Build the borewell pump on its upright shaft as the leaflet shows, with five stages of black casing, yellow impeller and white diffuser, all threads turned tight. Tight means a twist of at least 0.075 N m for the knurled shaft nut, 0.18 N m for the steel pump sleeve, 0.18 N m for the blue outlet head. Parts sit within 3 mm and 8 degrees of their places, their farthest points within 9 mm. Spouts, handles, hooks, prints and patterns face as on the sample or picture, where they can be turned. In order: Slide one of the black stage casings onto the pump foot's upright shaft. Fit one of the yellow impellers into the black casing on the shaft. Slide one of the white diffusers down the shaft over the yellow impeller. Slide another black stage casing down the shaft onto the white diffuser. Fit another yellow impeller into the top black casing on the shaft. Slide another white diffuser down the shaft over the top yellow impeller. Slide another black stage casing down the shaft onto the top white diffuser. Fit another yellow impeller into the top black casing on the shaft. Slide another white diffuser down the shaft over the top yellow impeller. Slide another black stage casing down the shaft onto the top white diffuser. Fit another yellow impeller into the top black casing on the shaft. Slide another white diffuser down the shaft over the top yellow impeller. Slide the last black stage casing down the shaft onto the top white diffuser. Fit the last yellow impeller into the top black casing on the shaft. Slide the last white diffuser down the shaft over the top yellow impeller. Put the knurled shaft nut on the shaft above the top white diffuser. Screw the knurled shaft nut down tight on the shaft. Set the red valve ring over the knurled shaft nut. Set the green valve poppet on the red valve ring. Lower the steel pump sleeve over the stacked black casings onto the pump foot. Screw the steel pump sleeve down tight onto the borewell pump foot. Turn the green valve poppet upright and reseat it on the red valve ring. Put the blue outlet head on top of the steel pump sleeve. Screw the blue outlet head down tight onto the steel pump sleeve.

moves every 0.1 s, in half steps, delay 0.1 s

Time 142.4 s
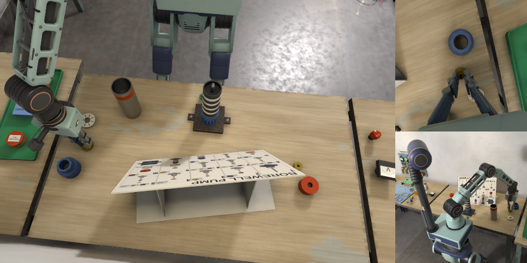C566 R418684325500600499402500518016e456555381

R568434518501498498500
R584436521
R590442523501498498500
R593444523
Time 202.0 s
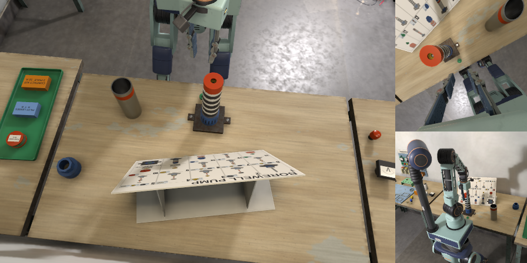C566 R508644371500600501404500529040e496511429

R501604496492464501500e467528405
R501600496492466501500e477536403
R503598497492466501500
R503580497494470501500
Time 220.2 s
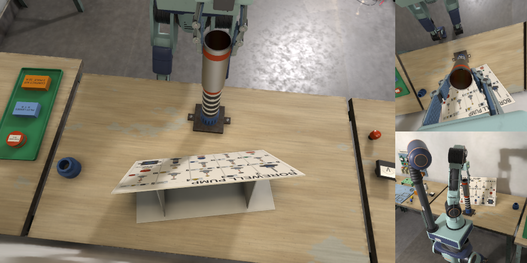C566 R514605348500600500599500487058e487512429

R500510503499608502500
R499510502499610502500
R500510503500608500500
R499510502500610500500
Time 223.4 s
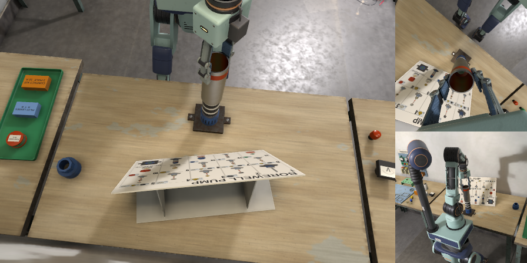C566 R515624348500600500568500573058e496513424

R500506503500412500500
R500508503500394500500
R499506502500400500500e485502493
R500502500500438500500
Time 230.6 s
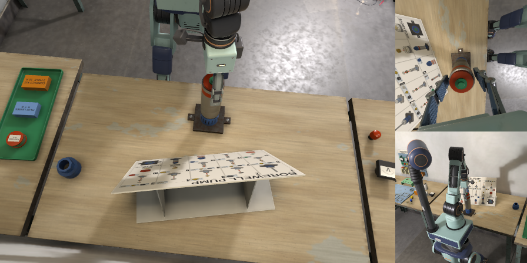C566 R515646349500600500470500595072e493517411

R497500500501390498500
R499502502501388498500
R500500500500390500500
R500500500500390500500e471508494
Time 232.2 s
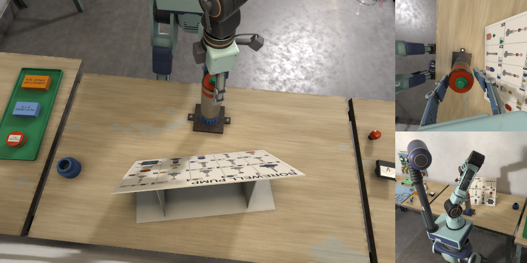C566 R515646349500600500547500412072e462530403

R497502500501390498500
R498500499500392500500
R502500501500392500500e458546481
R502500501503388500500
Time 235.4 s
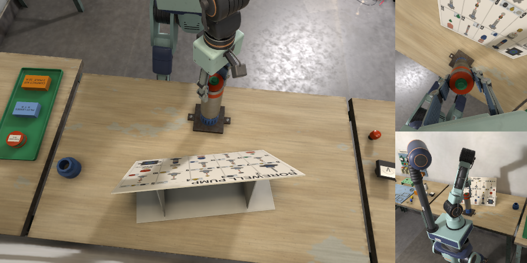C566 R515646349501600500415501447059e480521408

R497498503500612503500
R497498503500614503500
R497498503500614503500
R497498503500612503500
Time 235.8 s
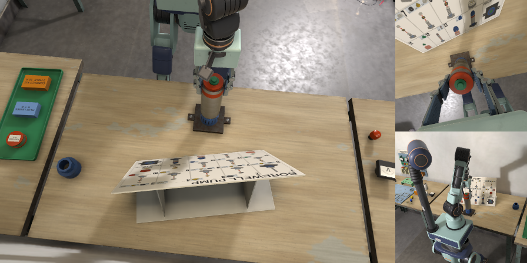C566 R515646349501600500404501526059e488518410

R500498503500612503500e522494505
R500498503502608501500
R502498501502610501500
R502498501502610501500
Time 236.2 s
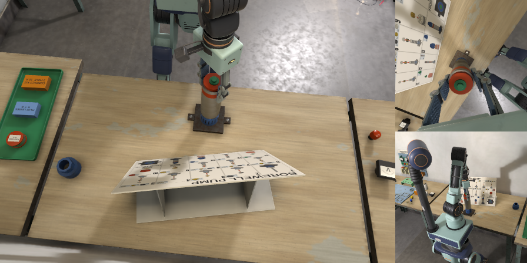C566 R515647349501600499455501589059e493517411

R502496501502612501500
R502496501503610500500
R503496500501610498500
R501496498501602498500
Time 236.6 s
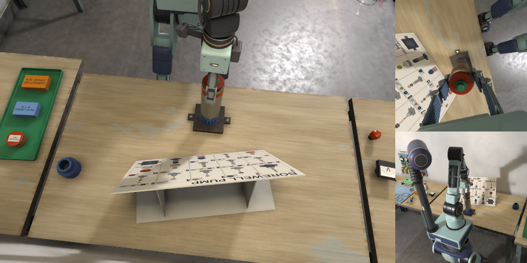C566 R515647349500600499536501593059e497517412

R501496498501566498500
hold
hold
hold
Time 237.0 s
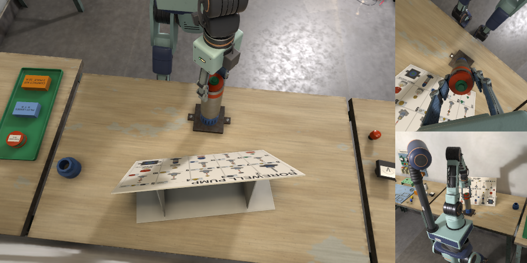C566 R515647350500600500569501572059e499517412

R501496498501500498513
hold
hold
hold
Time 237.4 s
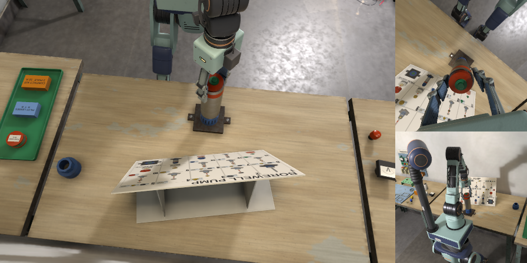C566 R515646349500600500569500572072e499516412

hold
hold
R500502500500474500500
R500500500500430500500e484502497
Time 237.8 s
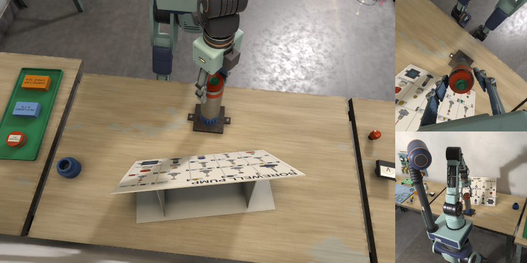C566 R515646349500600500564500577072e498517412

R500500500500400500500
R497500500500390500500
R500500500500392500500
R500500500500388500500
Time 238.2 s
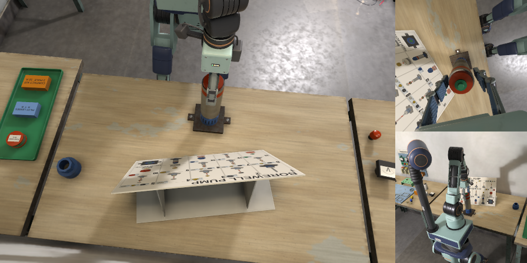C566 R515646349500600500491500600072e495517411

R500500500501388498500e474504494
R499500502501392498500
R497500500500388500500
R500500500500390500500
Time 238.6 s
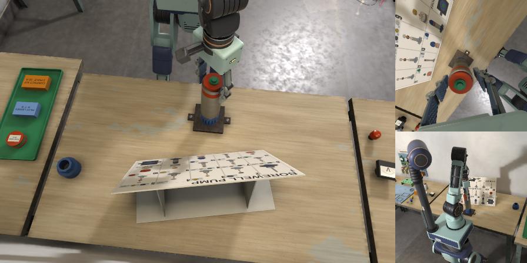C566 R515646349500600500420500560072e490518410

R500500500501390498500e471508491
R500500500501390498500
R500502500500390500500
R500502500500388500500e465512492
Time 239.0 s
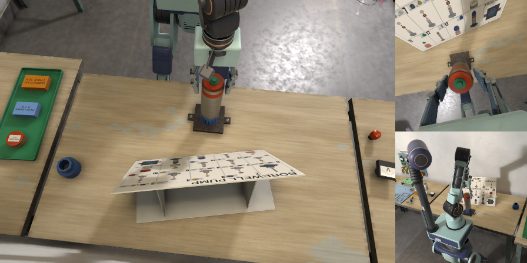C566 R515646349500600500402500482072e484519409

R500500500500388500500
R498500499500392500500
R499500502502392501500e459516487
R499500502503388500500
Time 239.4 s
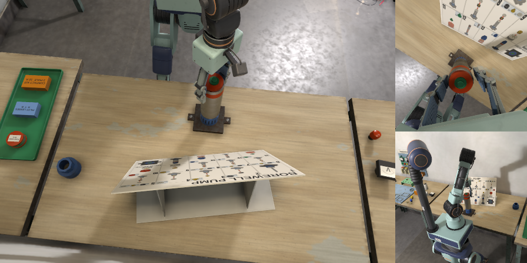C566 R515646350499600500447500415072e476522407

R498500499501390498500
R500502500501390498500
R500502500500390500500e450530485
R500500500500390500500
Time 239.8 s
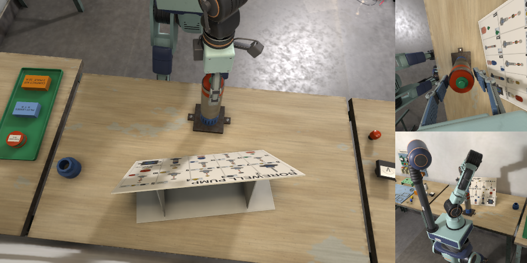C566 R515646349500600500528500404072e465528404

R500500500501390498500
R500502500501390498500
R500502500500392500500e453544482
R499500502500388500500
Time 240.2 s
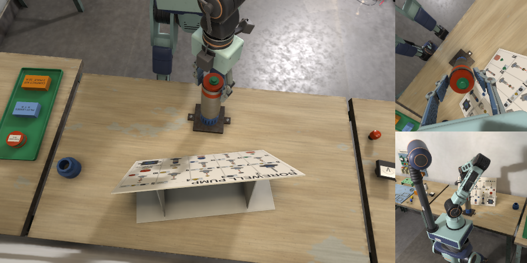C566 R515646349500600500590500456072e455536400

R500500500501390498500
R500502500503390500500
R500502500500416500500
R500500500500458500500
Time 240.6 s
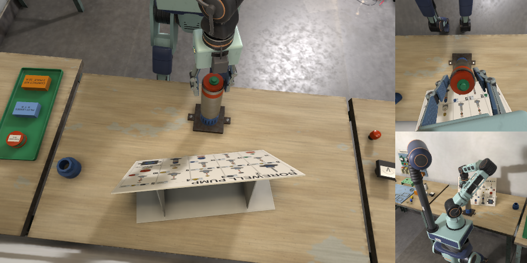C566 R515646349500600500595500530072e447545397

R500500500500490500500
hold
hold
R502500501500502500483
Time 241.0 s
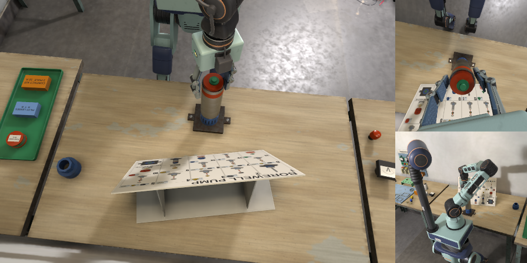C566 R515646349500600500594500534072e447546396

hold
R500500500500500500500
hold
R496500499
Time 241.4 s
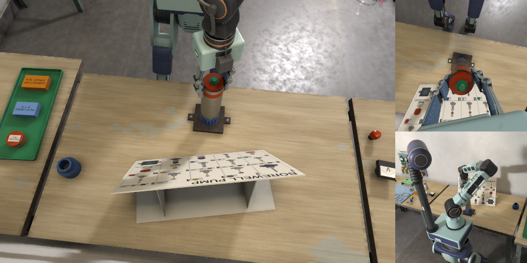C566 R515646350500600500594500534059e447546396

hold
R496500499500526500494
R496500499499570502500e519474508
R496500499499600502500
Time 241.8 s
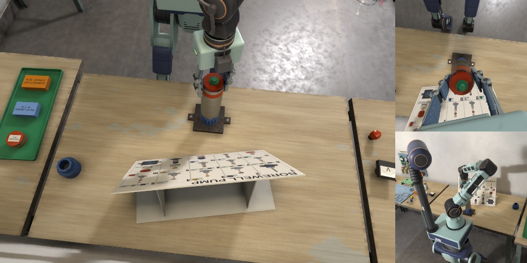C566 R515646350501600500599499511059e449543397

R496500499499608502500
R496500499500612503500
R494500498500614503500
R493500499500614503500
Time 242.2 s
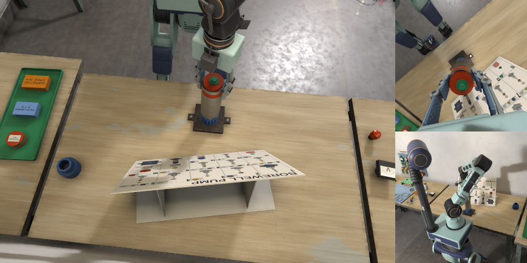C566 R516646350501600500576499435059e458534401

R493498499499612504500e550462518
R493498499499612504500
R493498499500612503500
R493498502500612503500
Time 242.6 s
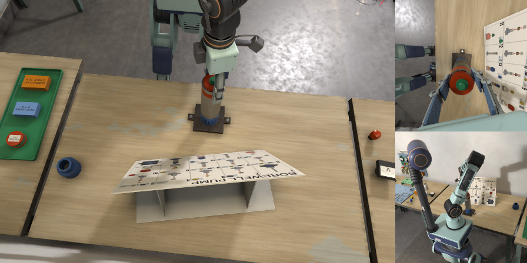C566 R516647349501600500503500400059e468526405

R493498502502612504500
R493498502502614504500e545480511
R493498502500612503500
R495498503502612501500
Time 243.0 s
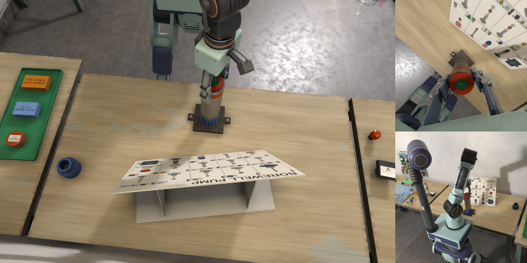C566 R515647349501600500428500430059e478522407

R495498503502612501500
R495498503502612501500
R496498505502612501500
R496498505502612501500e526492506
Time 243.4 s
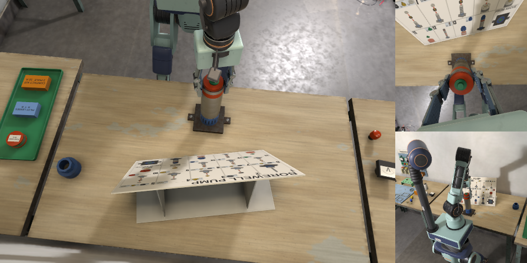C566 R515647349501600499400501506059e486519409

R497498503502612501500
R499498504502612501500
R499498504502612501500
R499496504502612501500
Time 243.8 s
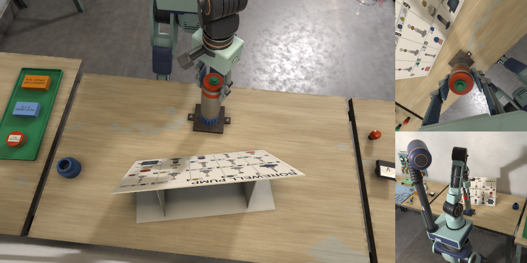C566 R515647349501600499437501578059e491518410

R500496503502612501500
R500496503502614501500
R502496501502612501500e514498501
R502496501502610501500
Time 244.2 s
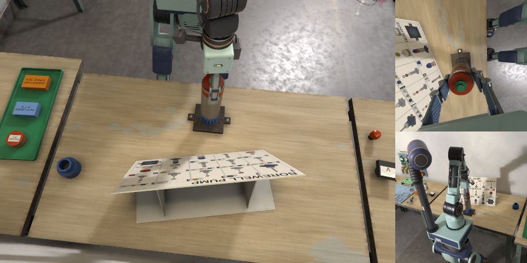C566 R515647349500600499516501599059e496517411

R502496501500610500500
R500496500500584500500
R501496498500542500500
hold
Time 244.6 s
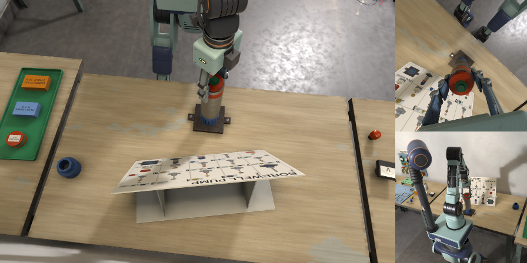C566 R515647350500600500569500573059e498517412

hold
R501496498500500500513
hold
R500498500
